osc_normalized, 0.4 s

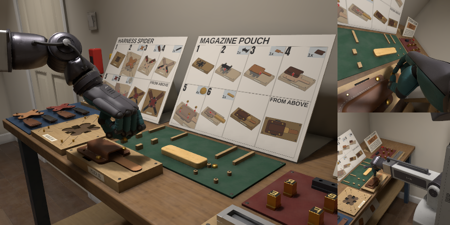R 665 -144 59, 1 1 -100, 63 -78 0, 0, tips 18 37 104, 19 57 103, 7 32 73, -8 28 68, -16 31 59. Base. Camera 385 -740 306, 54 80 -28, 82 -57 -6

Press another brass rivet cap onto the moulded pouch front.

[-0.222, 0.314, 0.000, 0.004, 0.010, -0.410, 0.99, 0.000, 0.000, 0.000, 0.000, 0.000, 0.000, 0.000, 0.000, 0.000, 0.000, 0.000, 0.000, 0.000, 0.000, 0.000, 0.000, 0.000, 0.000]
